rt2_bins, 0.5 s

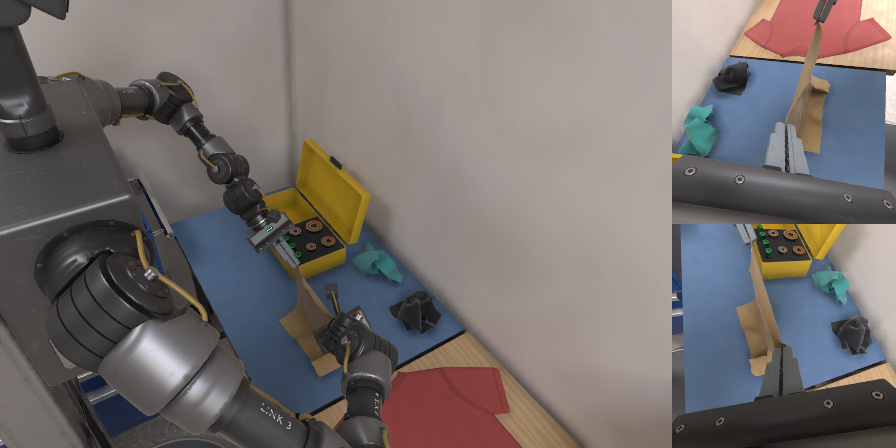R 472 -103 191, 33 61 -72, 94 -12 32, 1. L 475 122 192, 32 -62 -71, -94 -11 -33, 2. Base. Camera 88 -672 1072, 41 64 -65, 85 -52 3

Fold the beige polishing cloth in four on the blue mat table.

0 162 129 98 114 135 128 255 162 127 98 141 136 128 255 128 128 128
